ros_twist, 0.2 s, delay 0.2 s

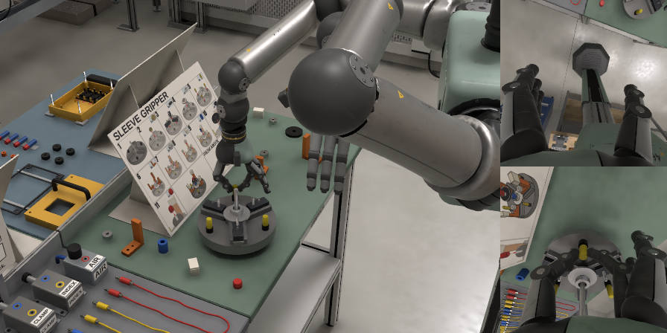R 580 -190 89, -1 1 -100, -92 -40 0, 9, tips 0 -14 144, 23 77 145, 0 12 146, -23 78 145. L 311 130 439, 0 0 -100, 0 -100 0, 126, tips 0 76 145, 23 -74 147, 0 -74 147, -23 -74 147. Base. Camera 212 1094 1119, 20 -78 -59, -97 -24 -1

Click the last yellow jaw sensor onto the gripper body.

right_twist: {linear: {x: 0.001, y: -0.001, z: -0.013}, angular: {x: 0.00, y: 0.00, z: 0.00}}
right_gripper: {position: 0.000}
right_thumb: {thumb_x: 0.000, thumb_y: 0.022, thumb_z: -0.021}
right_index: {index_x: 0.000, index_y: -0.016, index_z: 0.004}
right_middle: {middle_x: 0.000, middle_y: -0.026, middle_z: -0.035}
right_ring: {ring_x: 0.000, ring_y: -0.009, ring_z: 0.004}
left_twist: {linear: {x: 0.000, y: 0.000, z: 0.000}, angular: {x: 0.00, y: 0.00, z: 0.00}}
left_gripper: {position: 0.126}
left_thumb: {thumb_x: 0.000, thumb_y: 0.000, thumb_z: 0.000}
left_index: {index_x: 0.000, index_y: 0.000, index_z: 0.000}
left_middle: {middle_x: 0.000, middle_y: 0.000, middle_z: 0.000}
left_ring: {ring_x: 0.000, ring_y: 0.000, ring_z: 0.000}
cmd_vel: {linear: {x: 0.000, y: 0.000}, angular: {z: 0.00}}
